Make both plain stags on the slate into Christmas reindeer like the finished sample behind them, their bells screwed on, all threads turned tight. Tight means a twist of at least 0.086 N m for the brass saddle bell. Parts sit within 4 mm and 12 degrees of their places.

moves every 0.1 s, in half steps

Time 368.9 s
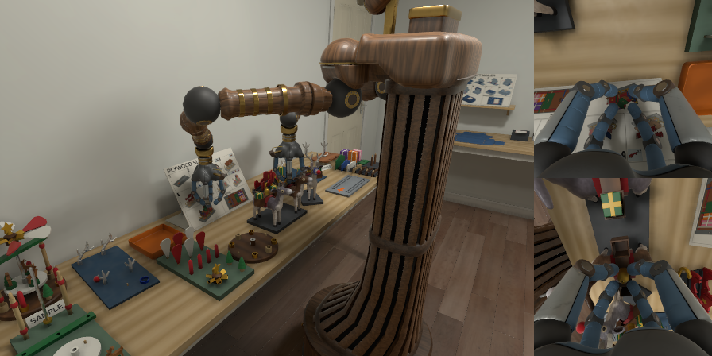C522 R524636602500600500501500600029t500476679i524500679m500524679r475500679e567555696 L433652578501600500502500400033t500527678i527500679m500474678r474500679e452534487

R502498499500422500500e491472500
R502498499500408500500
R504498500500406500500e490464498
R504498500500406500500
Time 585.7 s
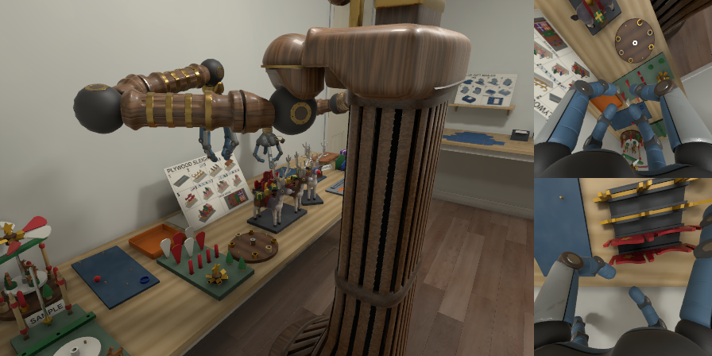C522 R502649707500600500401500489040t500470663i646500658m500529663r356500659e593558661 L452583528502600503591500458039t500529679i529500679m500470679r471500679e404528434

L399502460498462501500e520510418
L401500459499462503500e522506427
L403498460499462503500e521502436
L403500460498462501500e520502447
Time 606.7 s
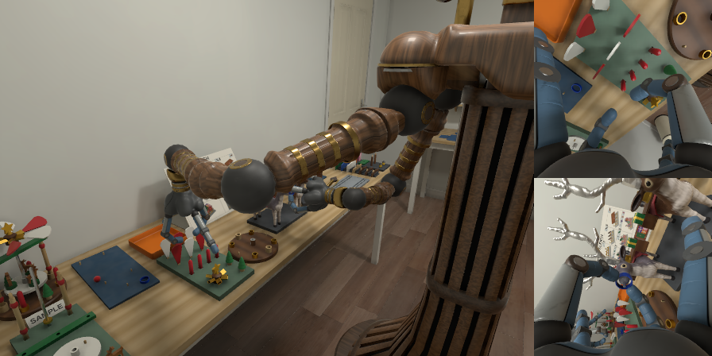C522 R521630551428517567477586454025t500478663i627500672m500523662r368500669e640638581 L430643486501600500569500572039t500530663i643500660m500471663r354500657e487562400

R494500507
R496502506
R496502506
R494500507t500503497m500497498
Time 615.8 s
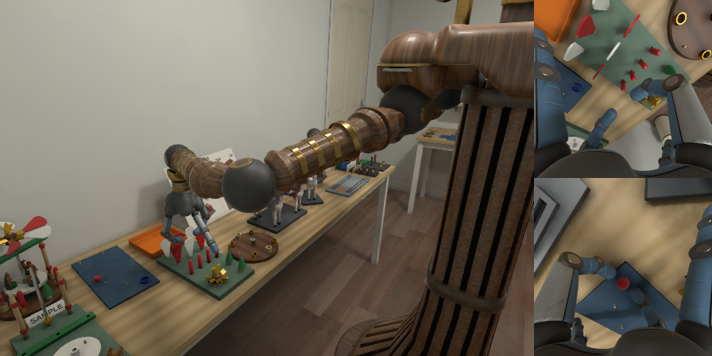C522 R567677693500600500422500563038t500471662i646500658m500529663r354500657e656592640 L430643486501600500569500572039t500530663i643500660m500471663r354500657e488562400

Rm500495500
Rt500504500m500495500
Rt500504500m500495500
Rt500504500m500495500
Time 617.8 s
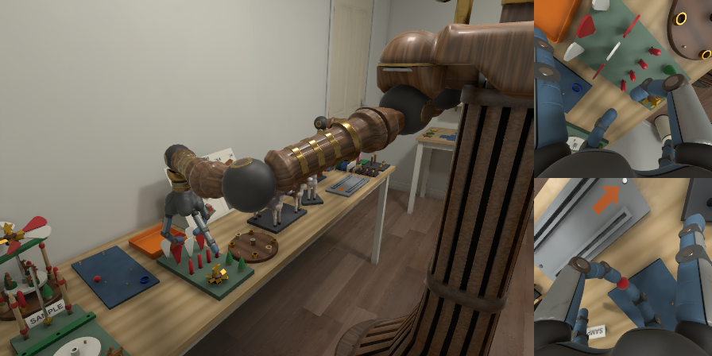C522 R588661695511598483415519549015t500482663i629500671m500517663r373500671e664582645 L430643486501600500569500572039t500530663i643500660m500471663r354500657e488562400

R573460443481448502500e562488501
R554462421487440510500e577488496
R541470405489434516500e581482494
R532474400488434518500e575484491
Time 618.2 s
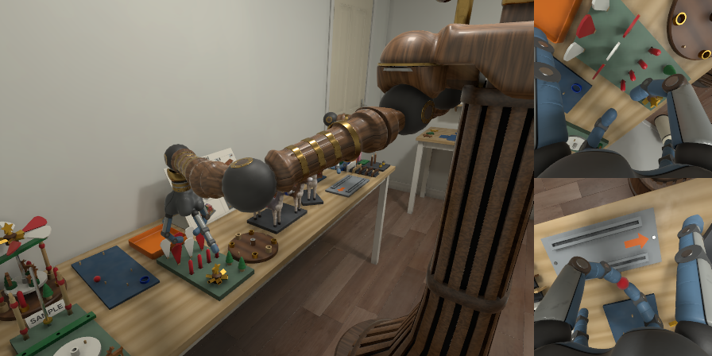C522 R601653679514597480401515506015t500482663i629500671m500517663r373500671e683579644 L430643486501600500569500572039t500530663i643500660m500471663r354500657e488562400

R529478404488434518500e567472494
R532488409490434518500e564474491
R537498417492434517500e558490483
R539510426494432516500e555506475
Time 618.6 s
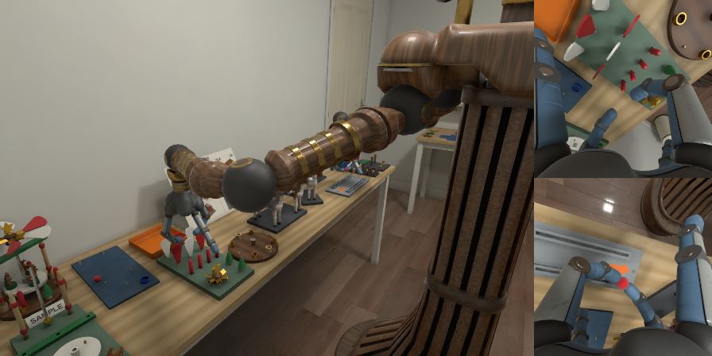C522 R607650659511598481410502456015t500482663i629500671m500517663r373500671e699575641 L430643486501600500569500572039t500530663i643500660m500471663r354500657e488562400

R539518434498432514500e549502478
R536524438499434512500
R525522438499434507500
R511516432500434504500
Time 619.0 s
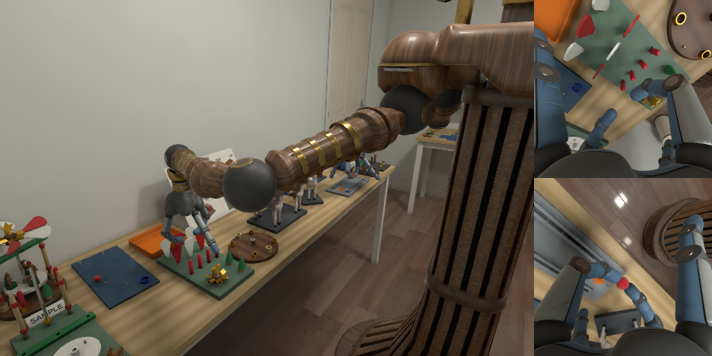C522 R614655646511598486444495417015t500482663i629500671m500517663r373500671e709575636 L430643486501600500569500572039t500530663i643500660m500471663r354500657e488562400

R492508424500436500500
R479500419502438495500
R469496415506440495500
R458498411508442499500
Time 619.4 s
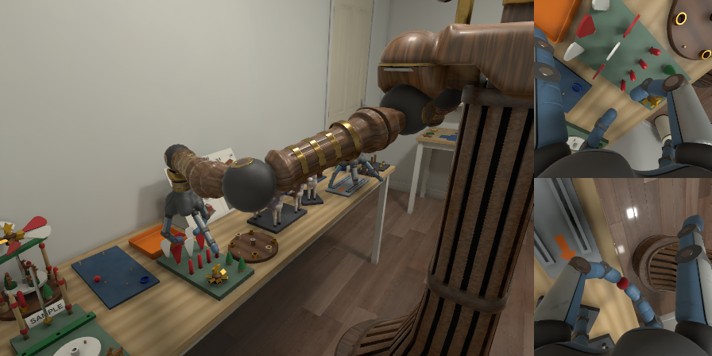C522 R612656631517598494484497401015t500482663i629500671m500517663r373500671e701572641 L430643486501600500569500572039t500530663i643500660m500471663r354500657e487562400

R449502411510450502500
R441506412513462509500
R435512418519472518500
R430518426520482524500
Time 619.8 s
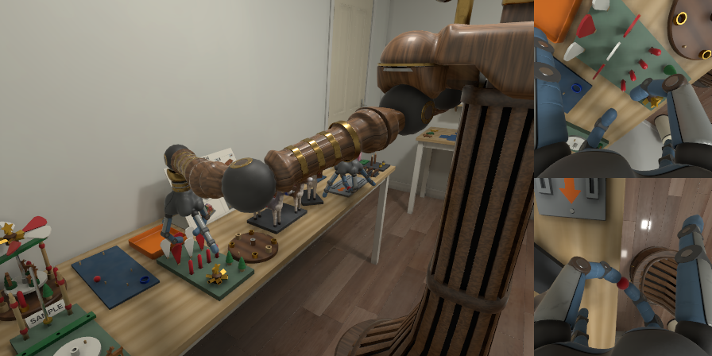C522 R597657610510599512521510403015t500482663i628500671m500517663r373500671e684575645 L430643486501600500569500572039t500530663i643500660m500471663r354500657e487562400

R427520430519490529500
R426520432520494530500m501497498
R426522432520494530500
R425522435520494530500
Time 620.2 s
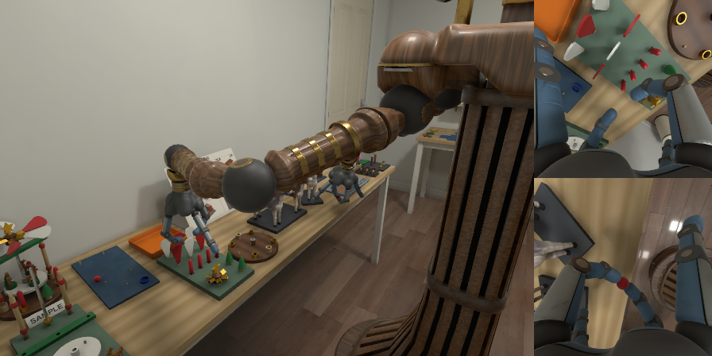C522 R579662595488596527523529407016t500482663i628500671m500517663r373500671e668586643 L430643486501600500569500572039t500530663i643500660m500471663r354500657e488562400

R425522435521494532500
R425522435521494532500e419558462
R427518436520494530500e419558455
R431510434521494532500e431562448
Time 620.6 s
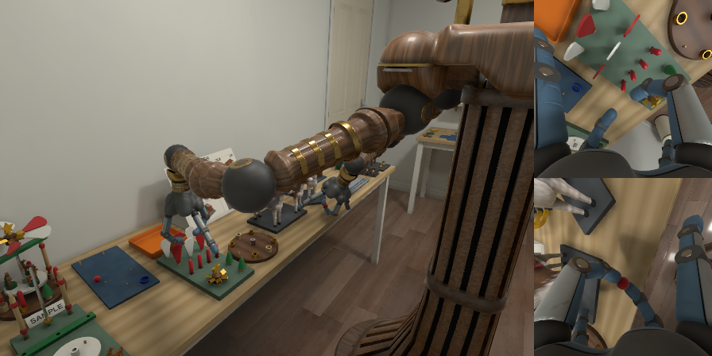C522 R562666581466585540519548414016t500482663i628500671m500517663r373500671e649599635 L430643486501600500569500572039t500530663i643500660m500471663r354500657e488562400

R437498438523496531500e435556444
R441484441523496531500e431542448
R445472441522494530500
R452458443522494530500
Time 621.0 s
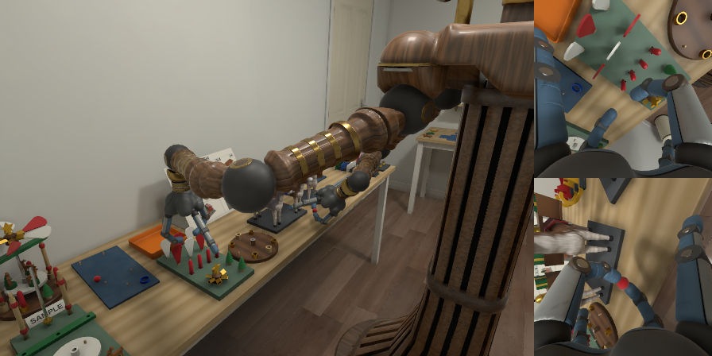C522 R549664569449570550511563423016t500482663i628500671m500517663r373500671e634609623 L430643486501600500569500572039t500530663i643500660m500471663r354500657e488562400

R458444445525496531500
R462432445525496531500e441526447
R466424445524496529500e476546436
R468418449524496529500e499556430
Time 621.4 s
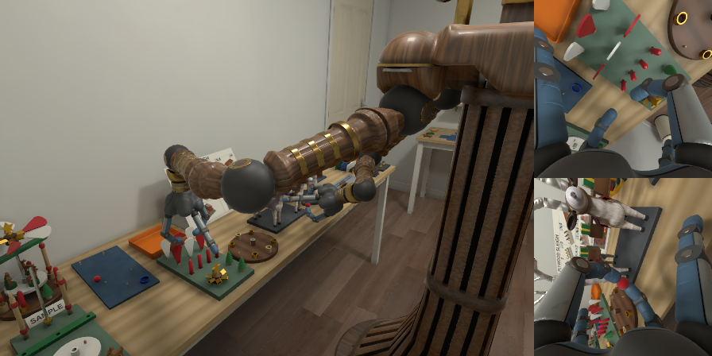C522 R538650557434548558498576435016t500482663i628500671m500517663r373500671e622615611 L430643486501600500569500572039t500530663i643500660m500471663r354500657e487562400

R469420450524496529500e510556430
R469426455524496529500e517554431
R465442472520496524500e523544444
R463468497512498517500e526530466
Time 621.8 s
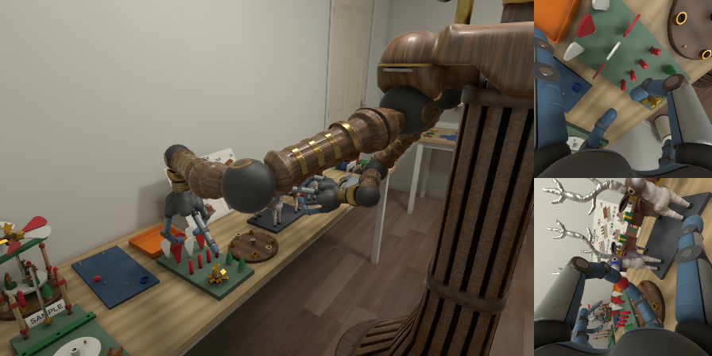C522 R530631545425522562483584449016t500482663i628500671m500517663r373500671e625627596 L430643486501600500569500572039t500530663i643500660m500471663r354500657e487562400

R471488513506498508500e526518484
R486496513e523512492
Re517508494
R501500502501500502500
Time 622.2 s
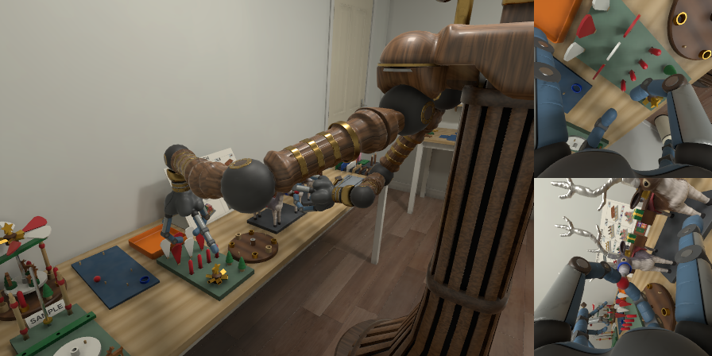C522 R525629547424519563481585451016t500482663i628500671m500517663r373500671e630630592 L430643486501600500569500572039t500530663i643500660m500471663r354500657e487562400

hold
hold
hold
hold
hold
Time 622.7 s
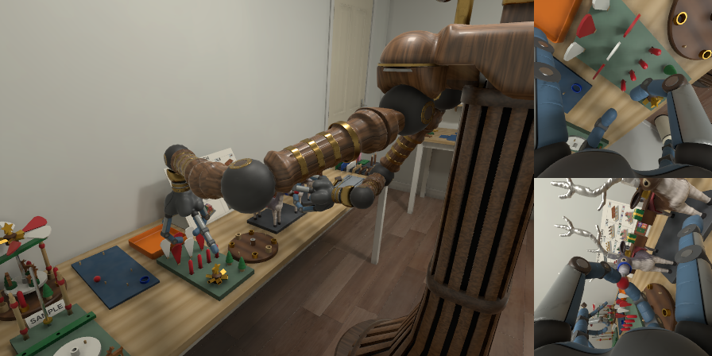C522 R525629547424518563480585451016t500482663i628500671m500517663r373500671e630630592 L430643486501600500569500572039t500530663i643500660m500471663r354500657e487562400

R504498500
R505498502m499496498
hold
hold
hold
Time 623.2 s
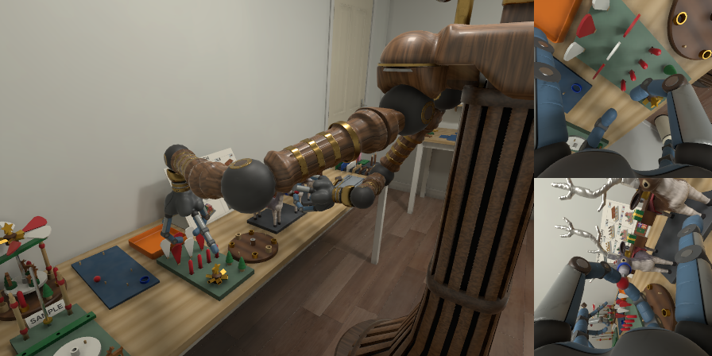C522 R525629547424518563480585451015t500482663i628500671m499517663r373500671e630630593 L430643486501600500569500572039t500530663i643500660m500471663r354500657e487562400

R503500501
R503502503503498501500e514506496
R504502505e521510493
R503502503e519512489
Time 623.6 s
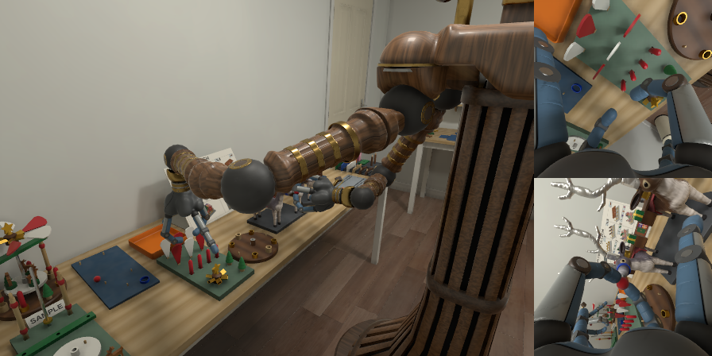C522 R526630548424517562480586452015t500482663i628500671m499517663r373500671e633631592 L430643486501600500569500572039t500530663i643500660m500471663r354500657e487562400

R501500502e515508489
R501500502
R500500504
R500500504
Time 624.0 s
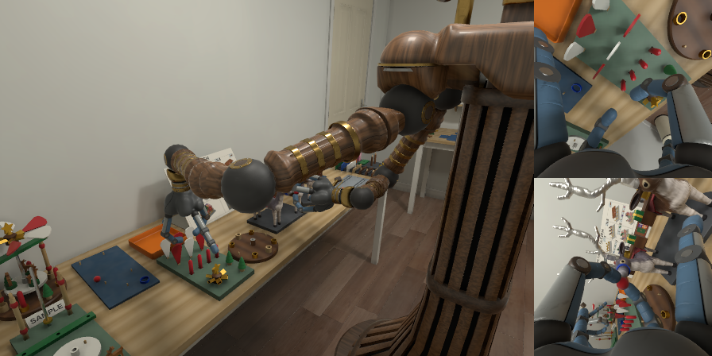C522 R525630548424517562480586452015t500482663i628500671m499517663r373500671e635632591 L430643486501600500569500572039t500530663i643500660m500471663r354500657e487562400

R498500505
R497500503
R497498503
R498498505
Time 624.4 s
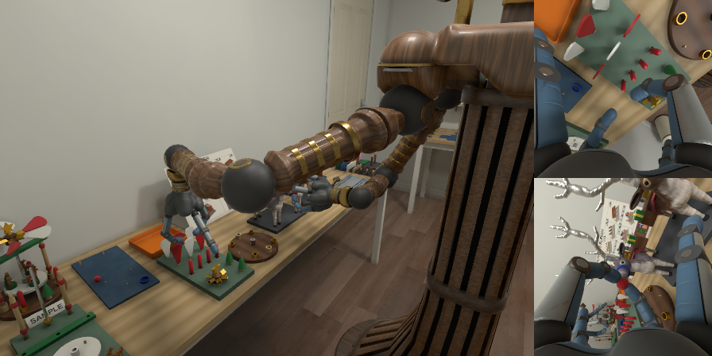C522 R524630549424517562480586452015t500482663i628500671m499517663r373500671e635632591 L430643486501600500569500572039t500530663i643500660m500471663r354500657e487562400

R498500505
R496500506
R498500505
hold
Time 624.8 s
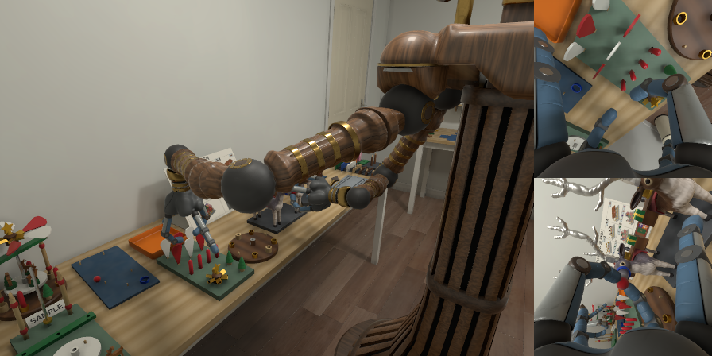C522 R523631550424517562480586452015t500482663i628500671m499517663r373500671e634632592 L430643486501600500569500572039t500530663i643500660m500471663r354500657e487562400

R503498501m502496498
hold
hold
hold
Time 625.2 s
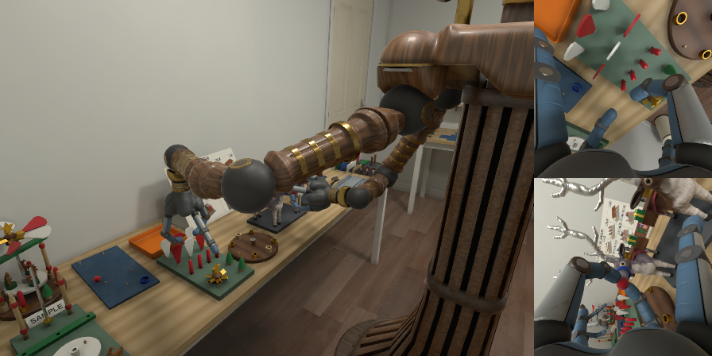C522 R523631550424517562480586452015t500482663i628500671m500517663r373500671e634632592 L430643486501600500569500572039t500530663i643500660m500471663r354500657e487562400

Rt500501499i503500498m500498499
Rt500499500i501500500m499500500
Rm500501500
Rt500498500m500502500
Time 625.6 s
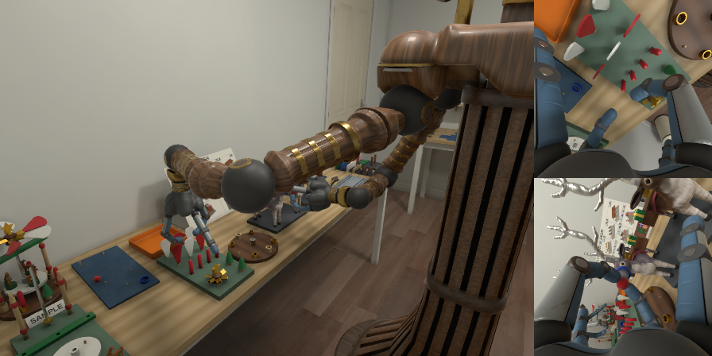C522 R523631550424517562480586452017t500481663i628500671m499518663r373500671e634632592 L430643486501600500569500572039t500530663i643500660m500471663r354500657e487562400

Rt500498500i499500500m501502500
Rt500497500i498500502m500503500
Rt500496500i507500495m500505500r492500495
Ri513500491r488500492
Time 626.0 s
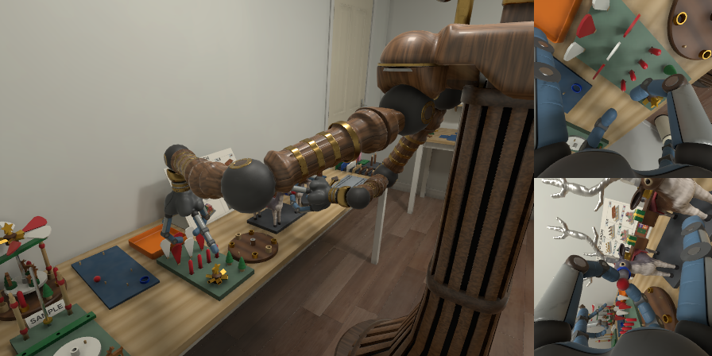C522 R523631550424517562480586452022t500478663i627500672m500520663r373500671e634632592 L430643486501600500569500572039t500530663i643500660m500471663r354500657e487562400

Ri514500490r485500490
Ri511500491
Ri507500494r493500494
Rr496500497
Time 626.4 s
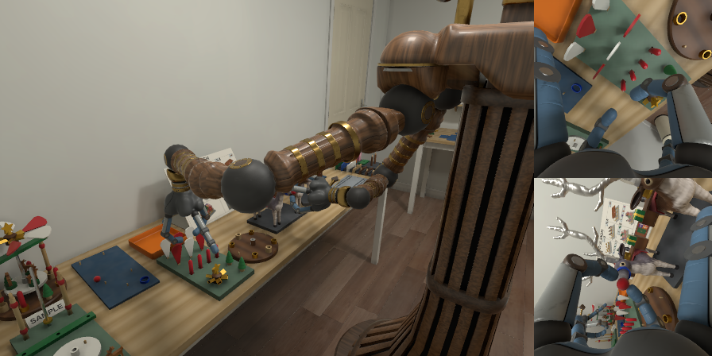C522 R523631550424517562480586452028t500476663i642500662m500524663r357500660e634632592 L430643486501600500569500572039t500530663i643500660m500471663r354500657e487562400

R514500496497500499500i505500496
R533500485497502497500i502500498
R550512489491502491500
R559532504486502482500i502500498
